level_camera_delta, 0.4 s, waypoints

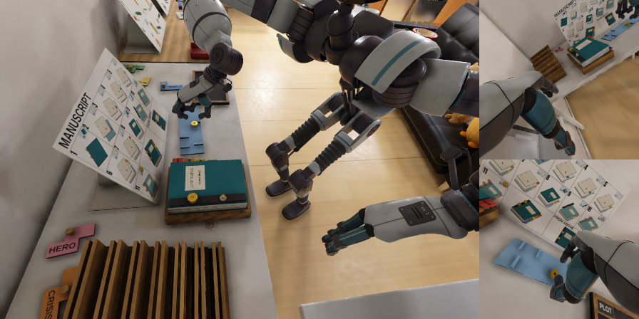R -128 570 662, -1 100 0, -100 -1 -10, 19, tips 24 30 134, 25 86 135, 9 54 93. L 299 457 174, 0 100 0, 99 0 12, 119, tips 22 14 152, 30 -130 154, 6 -130 154. Base. Camera 614, 6 77 64, 100 -8 0

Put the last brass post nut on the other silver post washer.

R500542502499498500501t500500500i500499500m500500499 L500501500500500500500 B500500500
